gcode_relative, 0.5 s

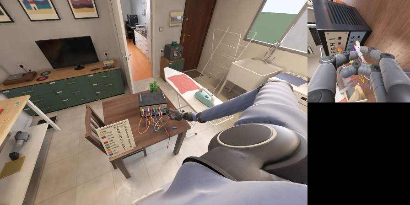R 662 -577 867, 81 23 -54, -53 -9 -84, 0, tips 0 -13 168, 15 12 177, -15 -25 119. Base. Camera 123 -56 1738, 61 -39 -69, -54 -84 0

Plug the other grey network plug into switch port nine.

G91 G1 X35.5 Y-3.5 Z-39.8 A24.3 B-9.6 C-1.9 S0.0
